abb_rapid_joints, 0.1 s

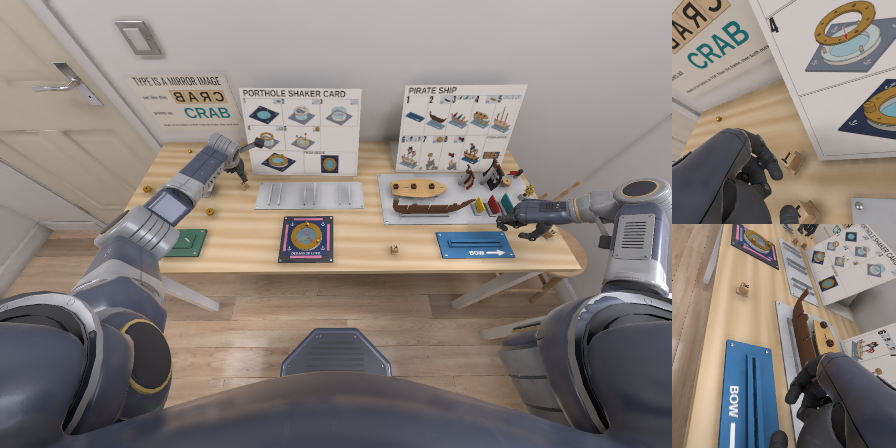R joints 78 57 -55 59 81 -98 -89, 413 -501 110, 1 0 -100, 49 87 1, 16, tips 17 25 107, 17 69 108, 7 44 74, -10 40 66, -22 39 59. L joints 31 64 -73 40 33 -53 50, 696 344 55, 0 0 -100, -86 -50 0, 15, tips 17 -26 106, 17 -68 108, 6 -43 74, -10 -40 66, -22 -39 60. Torso joints 580. Base. Head 0 58. Camera 99 -6 667, 53 0 -85, 0 -100 0
T_ROB_R: MoveAbsJ [78.1,56.7,-54.7,58.9,80.9,-98.1,-88.7], vmax, fine, tool0;
T_ROB_R: g_MoveTo 16.3;
T_ROB_R: Set_thumb [17.0,24.8,106.8];
T_ROB_R: Set_index [17.0,68.5,108.2];
T_ROB_R: Set_middle [6.5,43.7,74.2];
T_ROB_R: Set_ring [-9.8,39.7,65.6];
T_ROB_R: Set_little [-21.6,39.2,59.4];
T_ROB_L: MoveAbsJ [30.6,63.6,-72.8,40.2,32.5,-53.3,49.8], vmax, fine, tool0;
T_ROB_L: g_MoveTo 15.2;
T_ROB_L: Set_thumb [17.4,-25.7,106.1];
T_ROB_L: Set_index [17.0,-68.3,108.0];
T_ROB_L: Set_middle [6.2,-43.4,74.1];
T_ROB_L: Set_ring [-9.6,-40.0,66.2];
T_ROB_L: Set_little [-21.6,-39.0,60.0];
Set_torso [579.9];
Set_base [0.0,0.0,0.0];
Set_head [-0.1,58.0];

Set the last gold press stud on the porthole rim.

T_ROB_R: MoveAbsJ [78.0,56.6,-54.8,59.5,80.8,-98.0,-88.1], vmax, fine, tool0;
T_ROB_R: g_MoveTo 16.6;
T_ROB_R: Set_thumb [17.0,24.4,107.3];
T_ROB_R: Set_index [17.0,68.4,108.1];
T_ROB_R: Set_middle [6.5,43.7,74.3];
T_ROB_R: Set_ring [-9.8,39.7,65.2];
T_ROB_R: Set_little [-21.1,39.9,59.1];
T_ROB_L: MoveAbsJ [30.3,63.7,-72.6,39.0,33.0,-52.7,49.2], vmax, fine, tool0;
T_ROB_L: g_MoveTo 15.6;
T_ROB_L: Set_thumb [17.5,-25.6,106.1];
T_ROB_L: Set_index [16.7,-68.1,108.0];
T_ROB_L: Set_middle [6.1,-43.5,74.7];
T_ROB_L: Set_ring [-9.6,-40.0,66.6];
T_ROB_L: Set_little [-21.5,-39.0,60.1];
Set_base [15.8,24.8,0.0];
